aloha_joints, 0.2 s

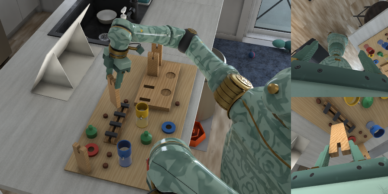R joints 126 96 -98 104 -134 127 -51, 358 -546 1168, 21 1 -98, -24 97 -4, 50. L joints 135 15 -101 81 -92 119 -156, 435 49 1297, 0 0 -100, 0 -100 0, 110. Torso joints 382. Base. Camera 599 312 1983, -28 -64 -71, -92 40 0
[2.360, 0.264, -1.770, 1.418, -1.604, 2.069, -2.718, 1.00, 2.207, 1.680, -1.708, 1.808, -2.337, 2.213, -0.894, 0.45, 0.382, 0.000, 0.000, 0.000]

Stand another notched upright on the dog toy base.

[2.358, 0.265, -1.770, 1.421, -1.605, 2.066, -2.715, 1.00, 2.203, 1.820, -1.672, 1.827, -2.409, 2.303, -1.226, 0.32, 0.383, 0.000, 0.000, 0.000]
